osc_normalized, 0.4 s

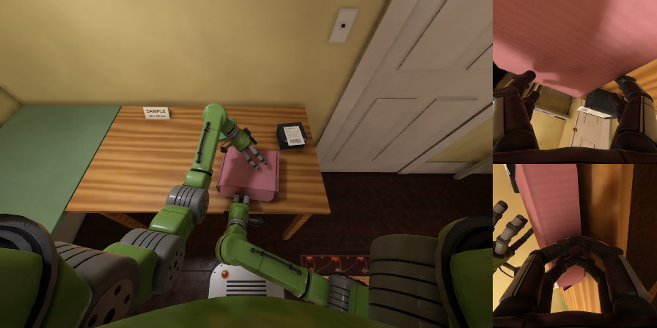R 389 18 41, 83 -8 -55, -54 14 -83, 0, tips 18 -2 145, 18 7 145, -18 5 146, -18 -4 145. L 570 -41 91, -6 -59 -81, 94 24 -24, 118, tips 19 66 147, 18 -68 146, -18 -68 147, -18 68 146. Base. Head 0 57. Camera 101 0 741, 54 0 -84, 0 -100 0

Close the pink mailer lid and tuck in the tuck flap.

[-0.076, 0.010, 0.023, 0.000, 0.000, 0.000, 1.00, 0.000, 0.000, 0.000, 0.000, 0.000, 0.000, 0.000, 0.000, 0.000, 0.000, 0.000, 0.000, 0.007, 0.002, 0.001, 0.001, 0.007, 0.015, -0.50, 0.001, 0.010, 0.001, 0.000, 0.000, 0.000, 0.000, 0.000, 0.000, 0.000, 0.000, 0.000, 0.000, 0.000, 0.000, 0.000, 0.000]
